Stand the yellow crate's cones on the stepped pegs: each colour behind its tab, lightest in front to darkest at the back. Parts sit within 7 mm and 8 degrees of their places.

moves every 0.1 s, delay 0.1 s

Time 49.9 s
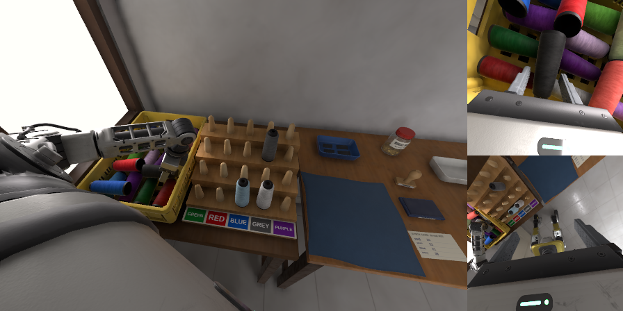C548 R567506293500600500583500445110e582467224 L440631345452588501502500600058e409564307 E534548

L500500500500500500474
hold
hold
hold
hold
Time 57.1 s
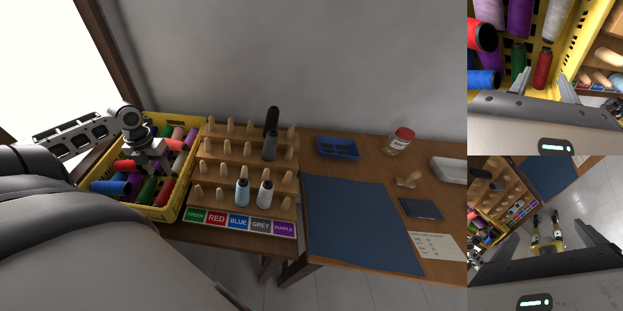C548 R567507293500600500583500445110e582467224 L443620337512599494598487486054e393561282 E534548

L502516499500500501500
L504532498499501501500
L504538498
L504537498
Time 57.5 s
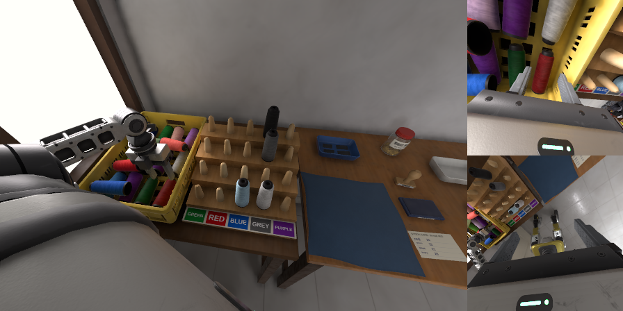C548 R567507293500600500583500445110e582467224 L444627336511599493598488485054e394563283 E534548

L504530498
L503521498
L501511499
hold
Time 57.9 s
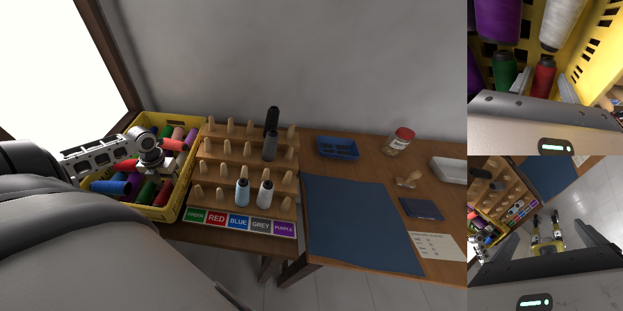C548 R567507293500600500583500445110e582467224 L445640335511599493598488485054e397568284 E534548

hold
L500500500500500500477
hold
hold
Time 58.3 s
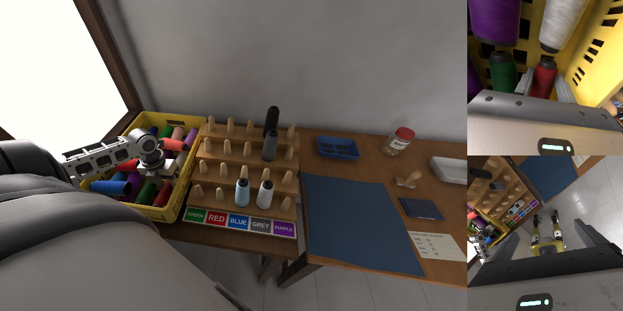C548 R567507293500600500583500445110e582467224 L445641335511599493598488485040e397568284 E534548

hold
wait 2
L500490500
L500479501
L502469503
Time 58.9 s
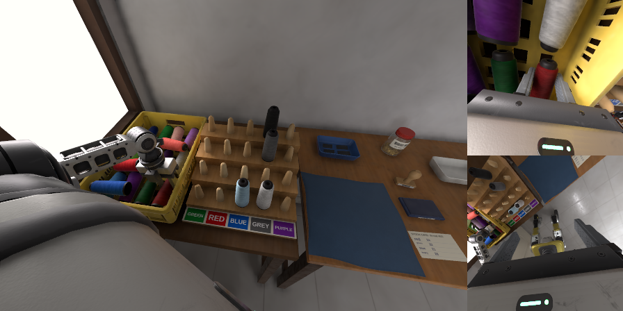C548 R567507293500600500583500445110e582467224 L445638335511599493598488485040e397567283 E534548

L504464506
L510461510
L516459514500499500500
L523457521503497501500e505483529
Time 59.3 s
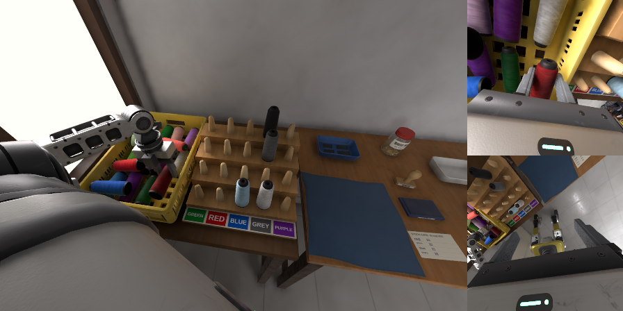C548 R567507293500600500583500445110e582467224 L449622339511599493598488485040e395562287 E534548

L529457526508495502500
L532460529515494503500
L533464530522494503500
L532467530528493504500
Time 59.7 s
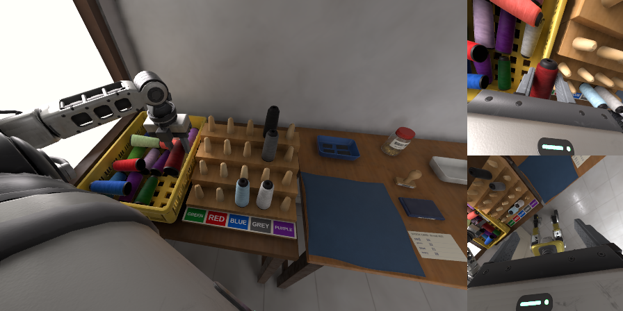C548 R567507293500600500583500445110e582467224 L461604350507599511599494491040e399554300 E534548

L531468531532493504500
L532468531534494504500
L533468530534494504500
L532468528535494504500
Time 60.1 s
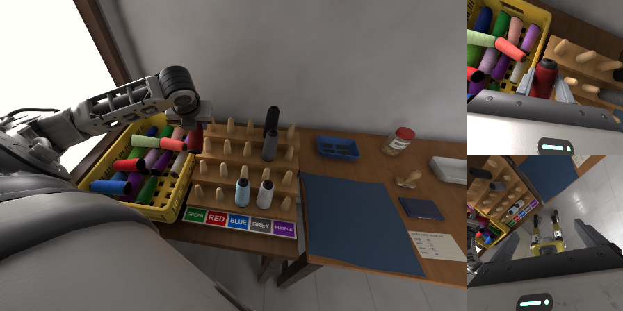C548 R567507293500600500583500445110e582467224 L475590364497583556600504501040e408559309 E534548

L530469526535494503500
L528471524536494503500
L527472522536494503500
L525475518534496503500
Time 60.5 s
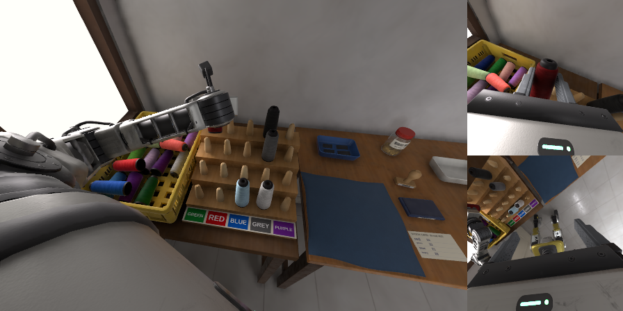C548 R567507293500600500583500445110e582467224 L488577375486543589599505513040e425570315 E534548

L523479515531497502500
L519487512523498501500
L515496509514499500500
L509500505506499499500
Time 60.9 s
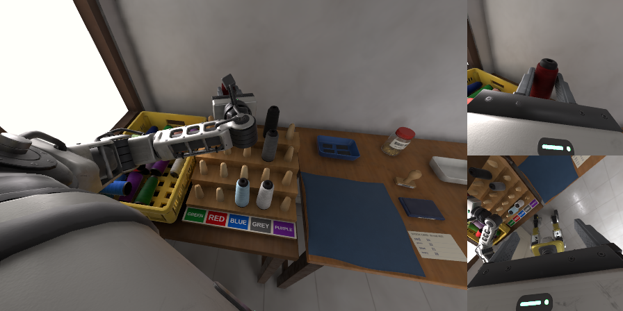C548 R567507293500600500583500445110e582467224 L498570381481504598598501519040e436576317 E534548

L503500502502500499500
hold
hold
L499510500
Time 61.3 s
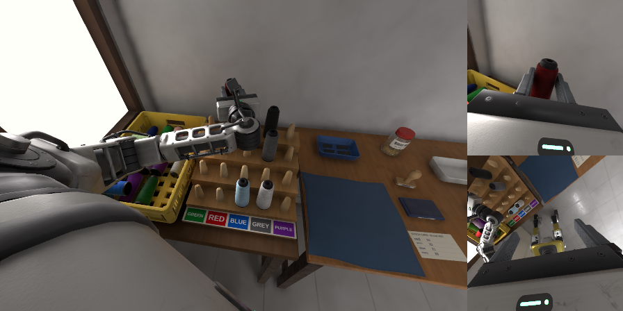C548 R567507293500600500583500445110e582467224 L499570382481501598598499519040e439577317 E534548

L499521500e500503497
L500528499e500505496
L500529500e501507494
L500527500e502507494
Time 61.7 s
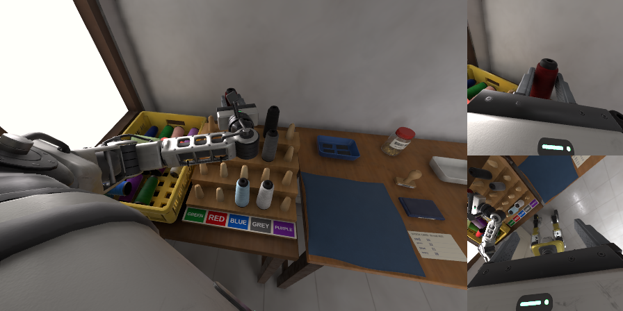C548 R567507293500600500583500445110e582467224 L499580382481501598598499519040e439578315 E534548

L500523500
L500517499
L500511500500500500513
L500506500
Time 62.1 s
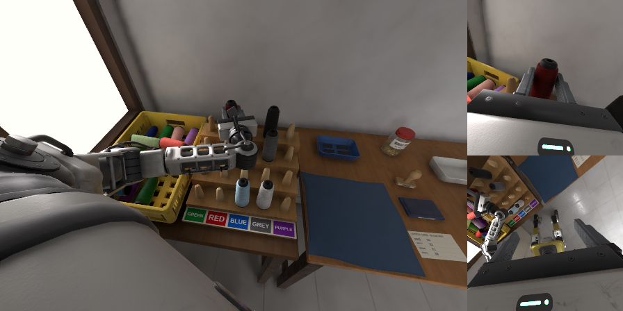C548 R567507293500600500583500445110e582467224 L499589382481501598598499519040e439581313 E534548

hold
hold
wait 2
L500489501
L499477501499500502500
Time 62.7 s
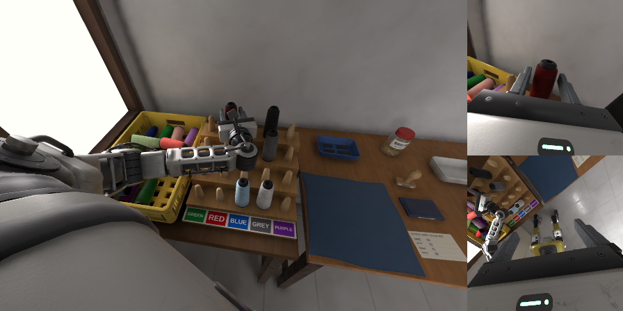C548 R567507293500600500583500445110e582467224 L499590382481501598598499519053e440581312 E534548

L498467502496500510500
L496463504493500518500e495481515
L493468506487502526500e492476517
L490478506482503531500e489475515
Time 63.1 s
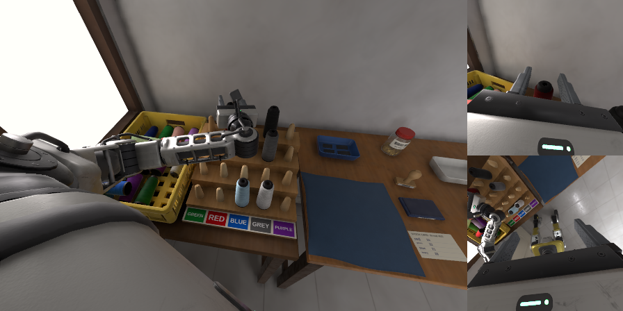C548 R567507293500600500583500445110e582467224 L498577383480504598597515519053e438576317 E534548

L487487504479505533500e488476512
L485494502478507533500e486476510
L484500500477510532500e483476507
L482505497476511531500e482477504
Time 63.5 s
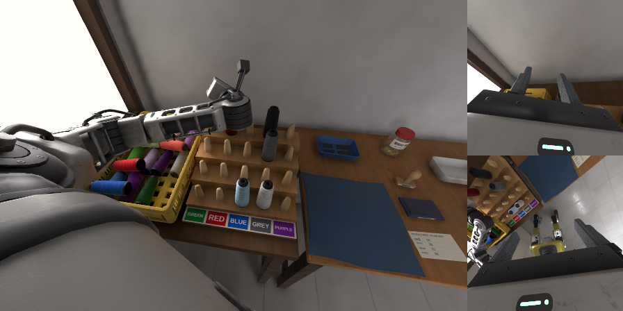C548 R567507293500600500583500445110e582467224 L493570385481525595579561500053e432565322 E534548

L480508495475513529500
L478511493475516527503
L475514490475518526500
L473517488476520525500
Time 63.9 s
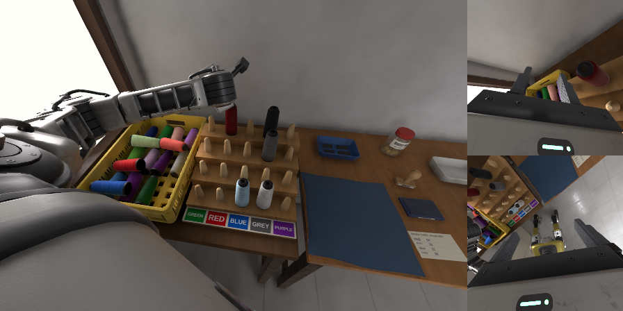C548 R567507293500600500583500445110e582467224 L484573382483551584541581459055e423555323 E534548

L472519485477522523500
L471521483477524521500
L470523481477525519500
L469525479477526518500
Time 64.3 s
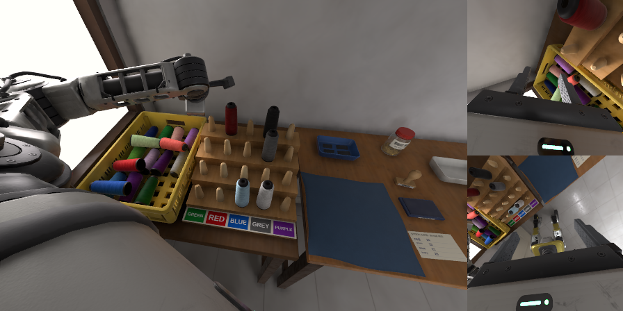C548 R567507293500600500583500445110e582467224 L471581376486573567494567426056e410545317 E534548

L468526477478528516500
L468526476479529513500
L469527475479530511500
L470527475480531510500
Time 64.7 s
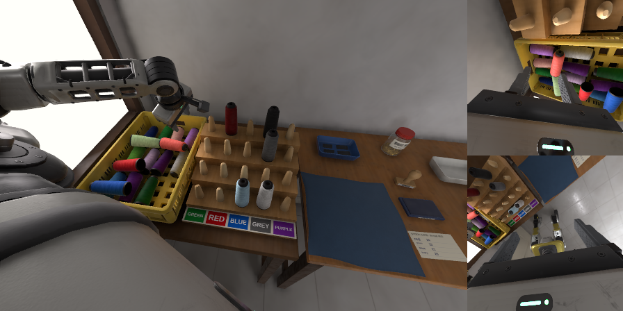C548 R567507293500600500583500445110e582467224 L458592366491589545448534421056e400533308 E534548

L470526474481532508500
L470526473481533506500
L470526473482533503500
L470527472483533501500
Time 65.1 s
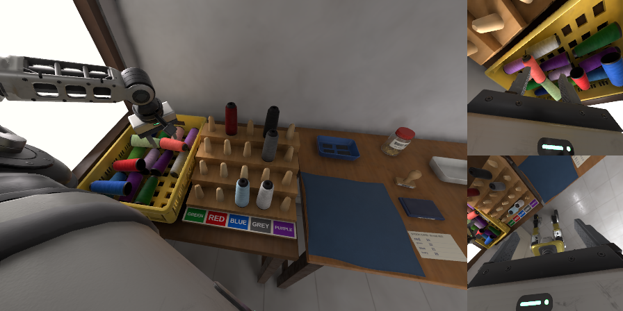C548 R567507293500600500583500445110e582467224 L444604355495598520414506450056e395523302 E534548

L471527472486533500500e497493493
L474525474489530499500
L480520480493524499500
L486515485496517500500
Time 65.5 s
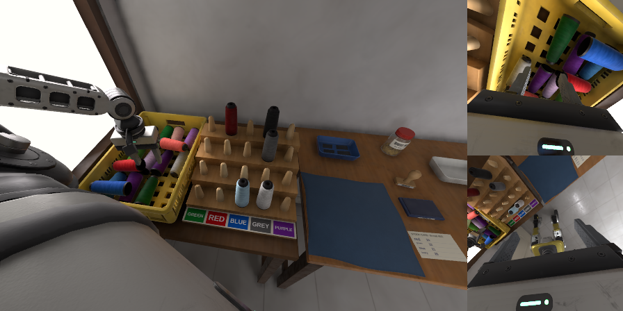C548 R567507293500600500583500445110e582467224 L432616343500600500400500495056e394519298 E534548

L493508492498509500500
hold
hold
hold
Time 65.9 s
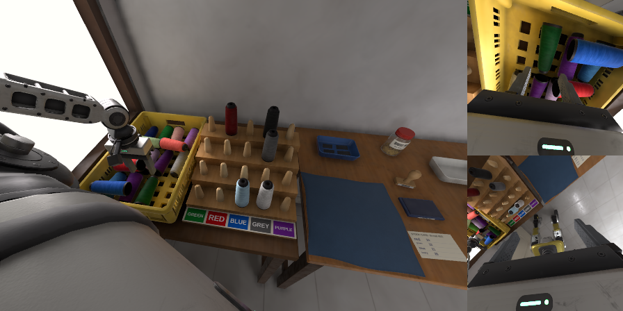C548 R567507293500600500583500445110e582467224 L428620338500600496401500511056e394518298 E534548

L500516500500498500500
L500532499500497500500
L501539498500498500500
L501538499
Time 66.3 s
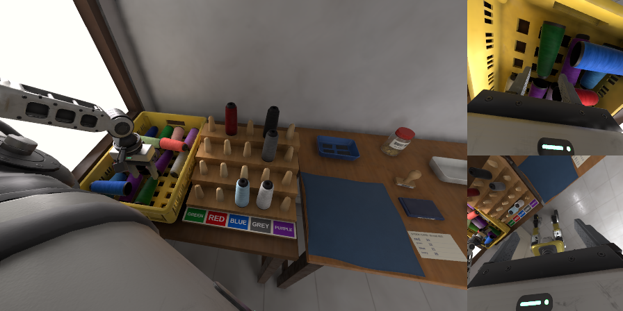C548 R567507293500600500583500445110e582467224 L428629338500600496400500508056e394522301 E534548

L500531499
L500522500
L500511499
hold
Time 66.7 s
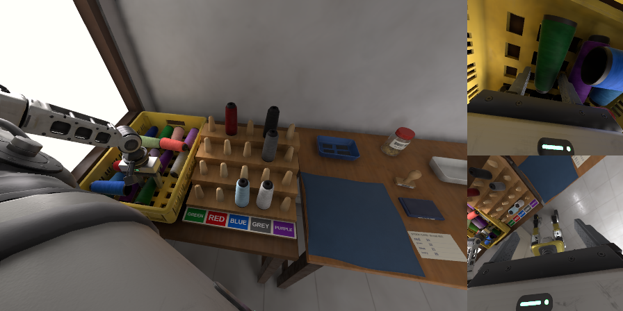C548 R567507293500600500583500445110e582467224 L428641338500600496400500508056e397531305 E534548

hold
L499500500500500500475
hold
L500500500
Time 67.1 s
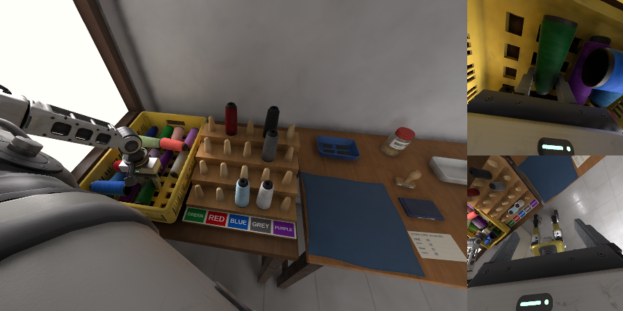C548 R567507293500600500583500445110e582467224 L428642338500600496400500508039e397532305 E534548

hold
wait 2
L501489501501500500490
L504476502502500500500
L511464505509500500500
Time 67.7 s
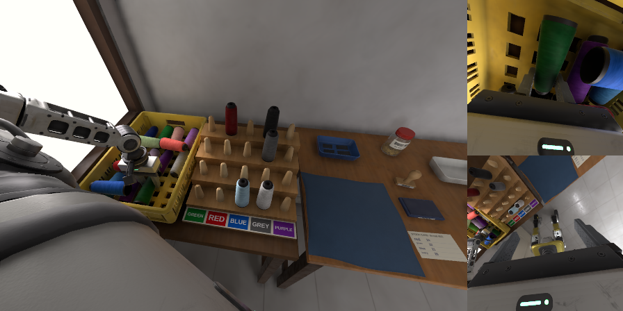C548 R567507293500600500583500445110e582467224 L428638338500600497400500508039e397531304 E534548

L519457510516500500500
L526453517522499500500
L532452525527499500500
L535454530529499500500
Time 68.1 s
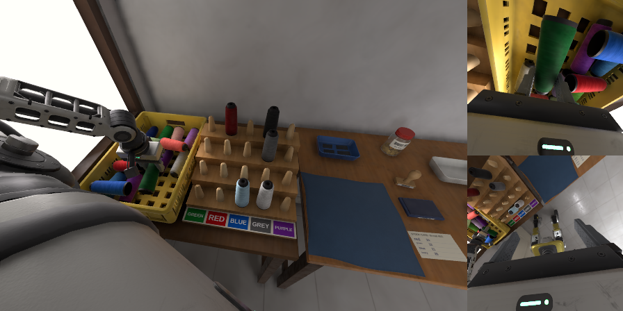C548 R567507293500600500583500445110e582467224 L438619344499597524400497507038e394520299 E534548

L536455534528499500500
L537456537527499500500
L538457537527499499500
L539457536528498498500
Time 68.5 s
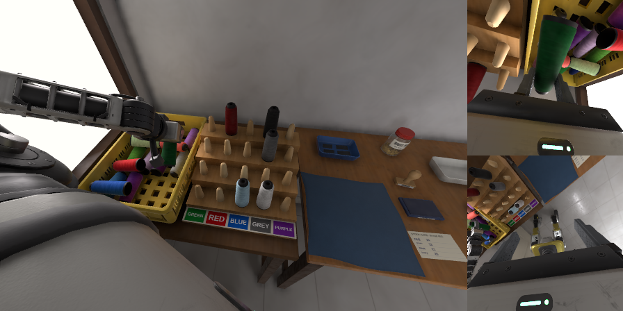C548 R567507293500600500583500445110e582467224 L454599359498578562400494504038e394522300 E534548

L539456535529498498500
L538456532530499499500
L536458530532499499500
L533463527533499498500e527533521
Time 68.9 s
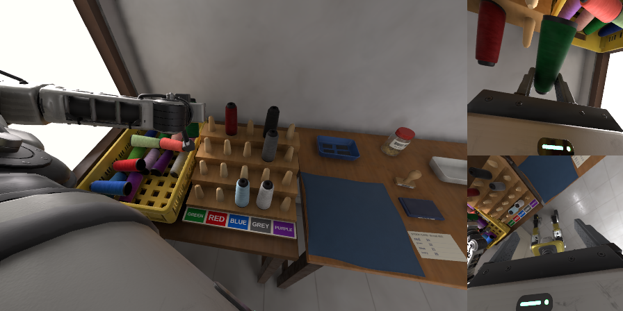C548 R567507293500600500583500445110e582467224 L470580374498544590400496499038e401537310 E534548

L528470524531500498500e525528516
L520483520523500498500
L512497514515500499500
L505502507
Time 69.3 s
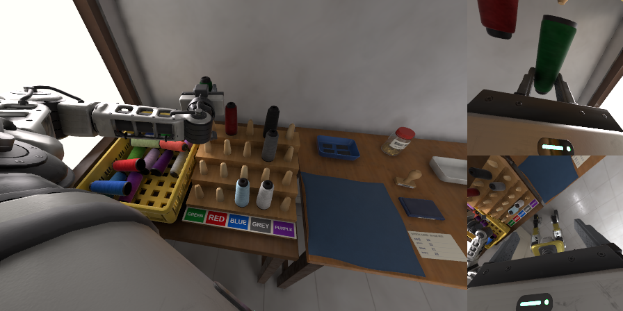C548 R567507293500600500583500445110e582467224 L481570384497506600400500497038e412550317 E534548

L501502501502501500500
hold
L500499500500500500500
L500501500
L500510500
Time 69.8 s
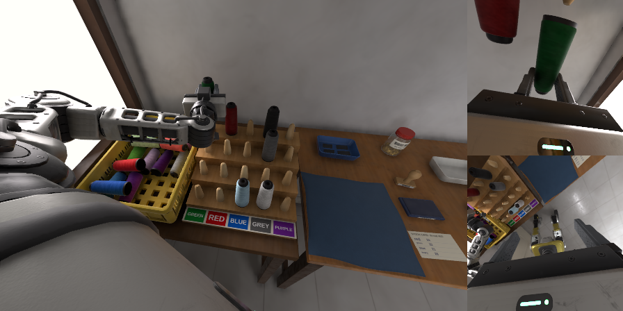C548 R567507293500600500583500445110e582467224 L482570385498502600400500498038e414553318 E534548

L500521500
L500527500
L500529500499500500500
L500527500
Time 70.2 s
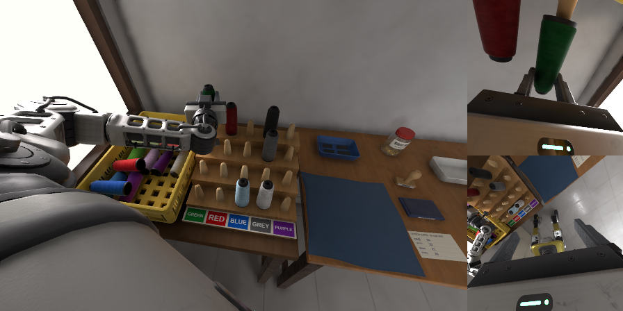C548 R567507293500600500583500445110e582467224 L482578385498502600400500498038e415556317 E534548

L500523500
L500517500
L500512500500500500513
hold
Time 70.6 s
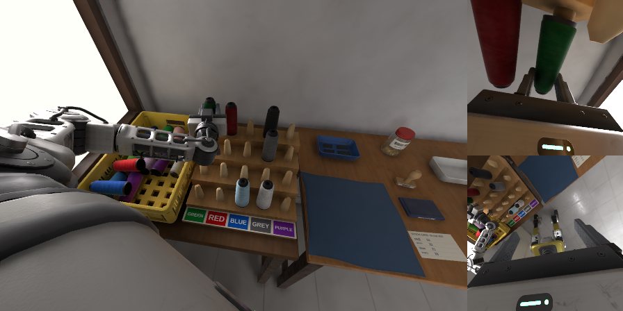C548 R567507293500600500583500445110e582467224 L482588385498503600400500498038e417560317 E534548

hold
L500500499
hold
hold
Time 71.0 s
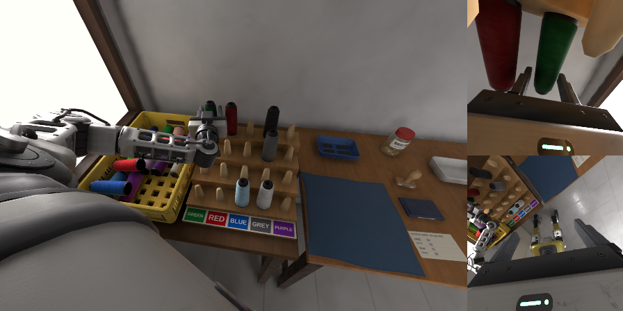C548 R567507293500600500583500445110e582467224 L482590385498503600400500498051e418561317 E534548

hold
L499491501500500499500
L498481501499500496500
L495475500496499487500
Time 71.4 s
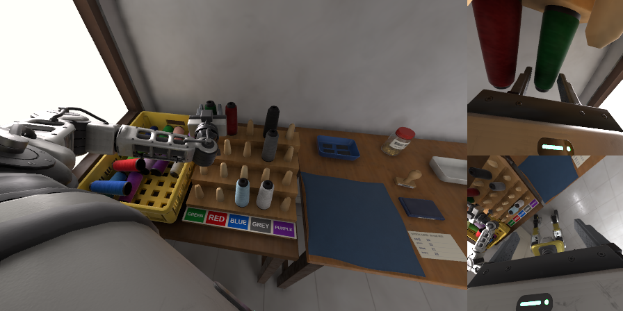C548 R567507293500600500583500445110e582467224 L482587385498503600400501498051e417560317 E534548

L492473499493499477500
L488475498491498469500
L485479497489496465500
L484484497488494464500
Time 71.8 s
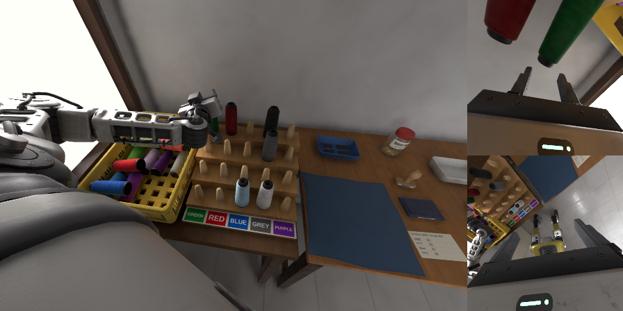C548 R567507293500600500583500445110e582467224 L477576384498515599408538493051e411552315 E534548

L483488497489493465500
L483491496489491465500
L482492495488490465500
L481494495488488465500
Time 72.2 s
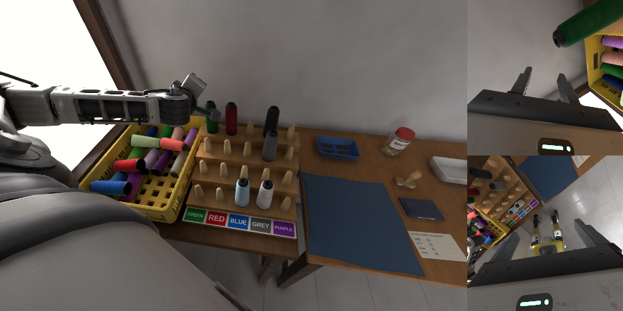C548 R567507293500600500583500445110e582467224 L470571382500532595442577474051e403541311 E534548

L480497494488486466500
L479499492487485467500
L478499491487484467503e487470479
L477501489487482468500
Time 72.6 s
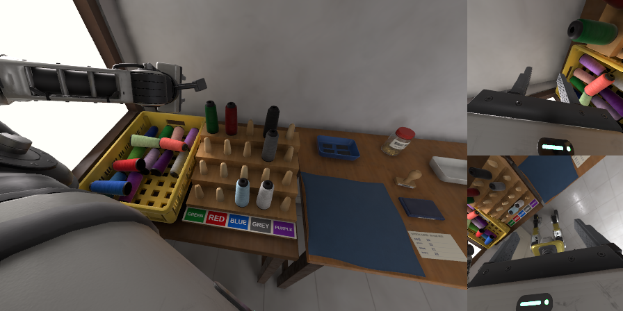C548 R567507293500600500583500445110e582467224 L461569379502549587494587451052e397526304 E534548

L476503487487480469500
L475506486487479471500
L475507485487478472500
L475509483487477472500
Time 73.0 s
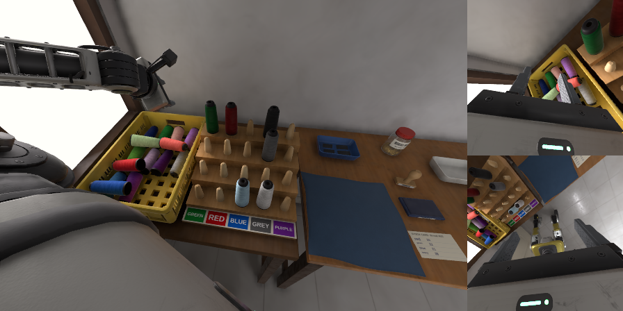C548 R567506293500600500583500445110e582467224 L450571373503564577548566443054e392515294 E534548

L474511482487476473503
L474513481486475475500
L475514480486474477503
L475515479486473478500
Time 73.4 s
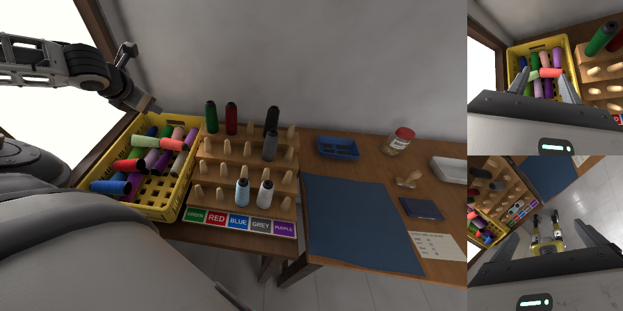C548 R567506293500600500583500445110e582467224 L439576365505577564587528460058e390508283 E534548

L475517479486472479500
L476519479486471481500
L477520478486470482500
L477520478486470483500e498501489
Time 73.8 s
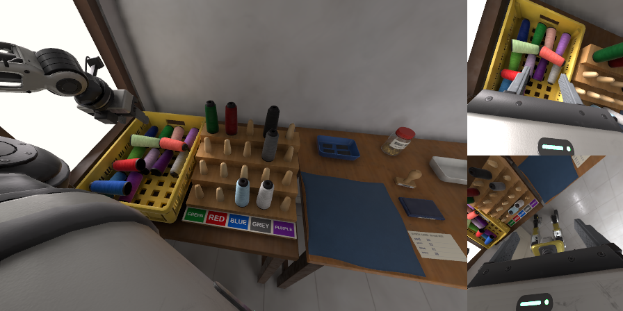C548 R567506293500600500583500445110e582467224 L428584356506587549600493500058e389505275 E534548

L478521479486469485500
L479522479486468487500
L479523479485468488500
L479523479485467489500
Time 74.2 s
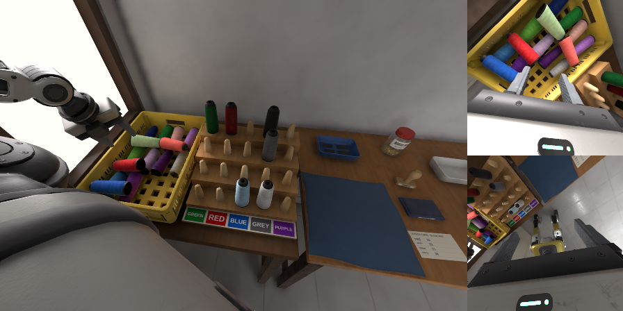C548 R567506293500600500583500445110e582467224 L419593346507594533584476549058e388505272 E534548

L480525479485467491500
L480527478486467493500
L480527478486467494500
L481527479486469496500
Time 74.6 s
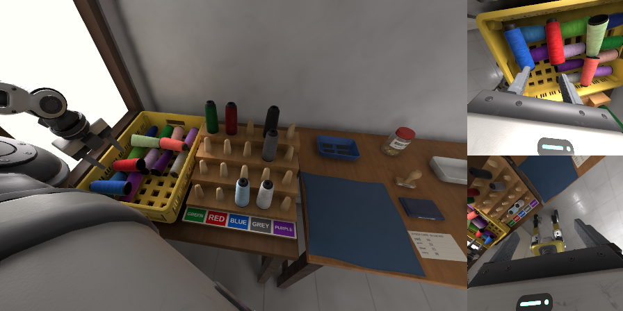C548 R567506293500600500583500445110e582467224 L410605337508598515544483588058e388505274 E534548

L483527481487472498500
L487524485490479499500
L491518489494487499500
L495510494497494500500
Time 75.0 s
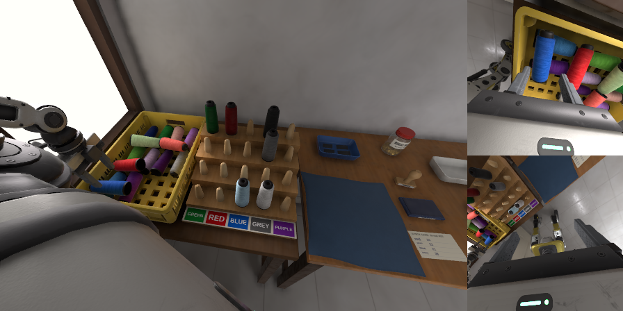C548 R567506293500600500583500445110e582467224 L403616329509600501508498600058e389508279 E534548

hold
hold
hold
L499510500
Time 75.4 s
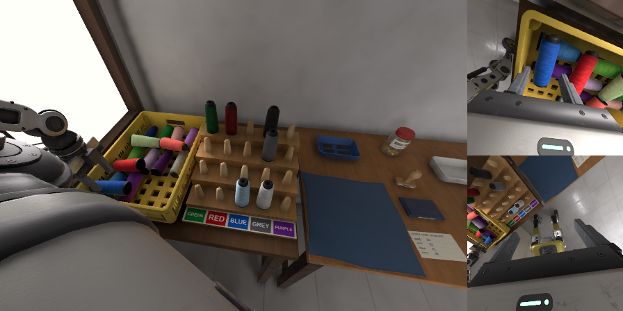C548 R567506293500600500583500445110e582467224 L402617328509600500505500600058e389509281 E534548

L498521500500501499500
L498526501
L499526501
L500521500
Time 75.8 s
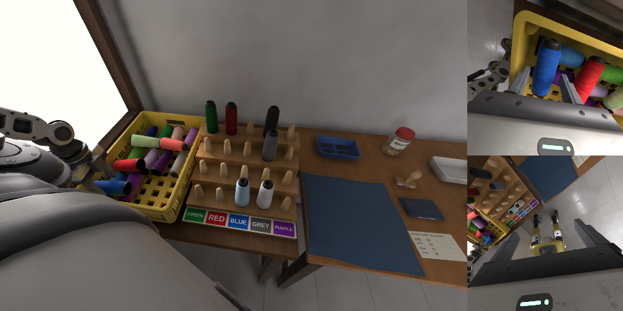C548 R567506293500600500583500445110e582467224 L402626328510600500506500600058e389513285 E534548

L499514500
L499507500
hold
hold
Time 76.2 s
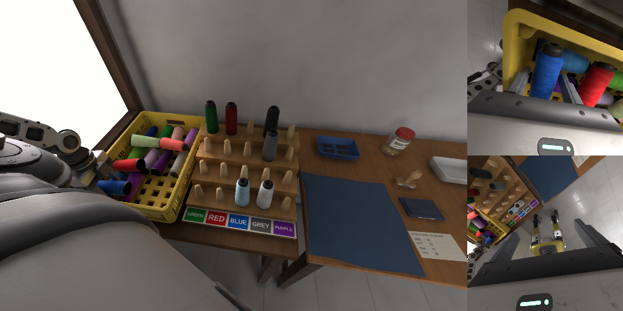C548 R567506293500600500583500445110e582467224 L402632328510600500506500600058e389517289 E534548

L500499499500500500475
hold
L500500500
hold
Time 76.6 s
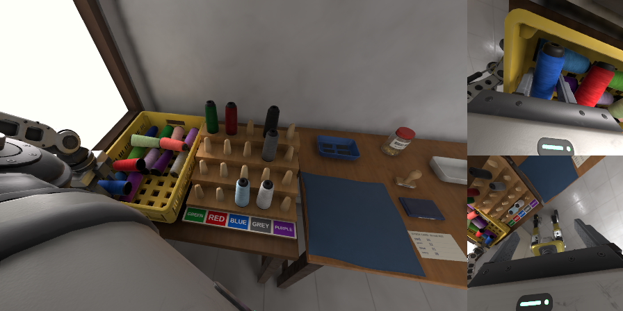C548 R567506293500600500583500445110e582467224 L402631328510600500506500600042e389517289 E534548

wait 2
L500491499e497497491
L501480498
L502468494
L505459489
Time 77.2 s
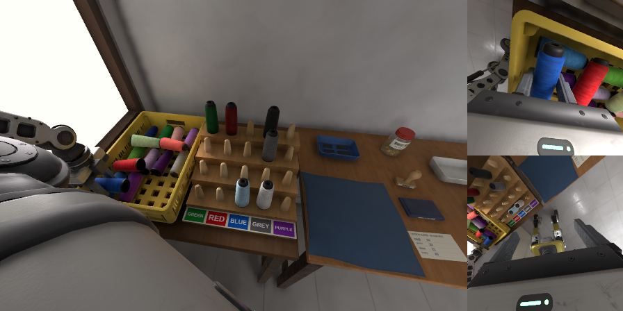C548 R567507293500600500583500445110e582467224 L402626327509600500506500600042e388515285 E534548

L511450484
L518445482
L527445483
L535448488
